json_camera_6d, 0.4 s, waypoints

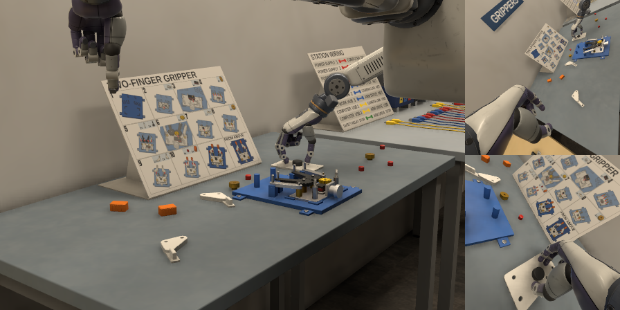R 175 9 1662, 2 97 24, -100 -1 10, 42, tips 15 18 124, 24 75 126, 6 75 125, -10 41 66, -21 39 59. L -173 -107 888, 2 97 24, 20 23 -95, 17, tips 15 -25 124, 15 -70 126, 7 -44 74, -10 -40 66, -22 -39 59. Base. Camera 1233, -2 -97 -24
{"right": {"position": [0.175, 0.009, 1.662], "rotation": [-0.094, 0.238, -0.967, -0.995, -0.005, 0.096], "gripper": 0.042, "thumb": [0.015, 0.018, 0.124], "index": [0.024, 0.075, 0.126], "middle": [0.006, 0.075, 0.125], "ring": [-0.010, 0.041, 0.066], "little": [-0.021, 0.039, 0.059]}, "left": {"position": [-0.173, -0.107, 0.888], "rotation": [0.980, -0.068, 0.185, 0.196, 0.234, -0.952], "gripper": 0.017, "thumb": [0.015, -0.025, 0.124], "index": [0.015, -0.070, 0.126], "middle": [0.007, -0.044, 0.074], "ring": [-0.010, -0.040, 0.066], "little": [-0.022, -0.039, 0.059]}, "base": [0.000, 0.000, 0.000]}

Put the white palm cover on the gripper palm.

{"right": {"position": [0.175, 0.012, 1.662], "rotation": [-0.094, 0.238, -0.967, -0.995, -0.005, 0.095], "gripper": 0.042, "thumb": [0.015, 0.018, 0.124], "index": [0.023, 0.075, 0.126], "middle": [0.006, 0.076, 0.125], "ring": [-0.010, 0.041, 0.066], "little": [-0.021, 0.039, 0.059]}, "left": {"position": [-0.173, -0.107, 0.888], "rotation": [0.980, -0.068, 0.185, 0.196, 0.234, -0.952], "gripper": 0.017, "thumb": [0.015, -0.025, 0.124], "index": [0.015, -0.070, 0.126], "middle": [0.006, -0.044, 0.074], "ring": [-0.010, -0.040, 0.066], "little": [-0.021, -0.040, 0.059]}, "base": [0.000, 0.000, 0.000]}
